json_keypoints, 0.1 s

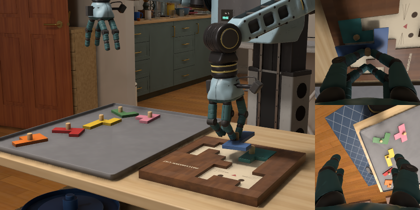R 519 -214 1029, 1 -1 -100, 0 100 -1, 112, tips 19 -66 131, 19 66 131, -19 66 131, -19 -66 131. L 529 382 871, -7 5 -100, 97 24 -6, 7, tips 19 12 130, 19 -11 131, -19 -5 128, -19 5 128. Base. Camera 1293 1147 1188, -57 -79 -23, -81 59 -1
{"right": {"points": [518.2, -212.1, 1149.4, 519.2, -279.4, 1030.2, 519.2, -147.7, 1028.6], "thumb": [18.6, -65.9, 131.2], "index": [18.6, 65.7, 131.2], "middle": [-18.6, 65.7, 131.2], "ring": [-18.6, -65.7, 131.2]}, "left": {"points": [537.5, 375.6, 990.7, 541.7, 385.1, 870.4, 515.6, 378.5, 872.0], "thumb": [18.6, 11.9, 130.3], "index": [18.6, -11.3, 130.5], "middle": [-18.6, -5.0, 127.8], "ring": [-18.6, 4.8, 127.8]}, "base": [0.0, 0.0, 0.000]}

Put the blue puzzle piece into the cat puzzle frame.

{"right": {"points": [518.2, -212.0, 1149.4, 519.2, -279.3, 1030.2, 519.2, -147.6, 1028.6]}, "left": {"points": [537.9, 374.9, 973.3, 539.0, 383.9, 853.2, 519.6, 379.0, 854.3], "thumb": [18.6, -11.3, 117.7], "index": [18.6, 21.7, 109.4], "middle": [-18.6, 18.9, 110.9], "ring": [-18.6, -19.2, 110.8]}, "base": [-0.1, 0.1, 0.000]}
